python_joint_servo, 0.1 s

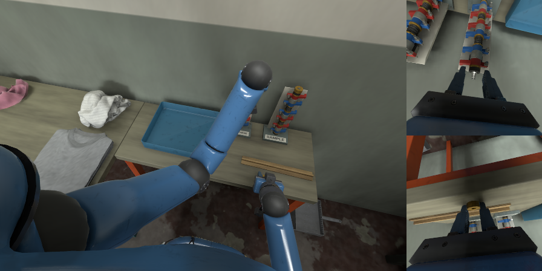R joints -17 -20 121 -14 -59 20, 459 -150 19, 71 0 -71, 1 100 0, 27. L joints -28 38 97 -19 -93 19, 684 -22 284, 71 0 -71, 1 100 0, 40. Torso joints 601. Base. Camera 101 17 756, 56 13 -82, 23 -97 0
right.servo_j([-0.291, -0.345, 2.115, -0.244, -1.021, 0.346])
right.gripper.move(0.027)
left.servo_j([-0.488, 0.666, 1.692, -0.335, -1.627, 0.334])
left.gripper.move(0.040)
torso.move(0.601)
base.move(0.000, 0.000, 0.000)

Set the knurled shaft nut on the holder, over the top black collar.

right.servo_j([-0.291, -0.339, 2.150, -0.238, -1.062, 0.335])
right.gripper.move(0.017)
left.servo_j([-0.501, 0.608, 1.815, -0.346, -1.691, 0.321])
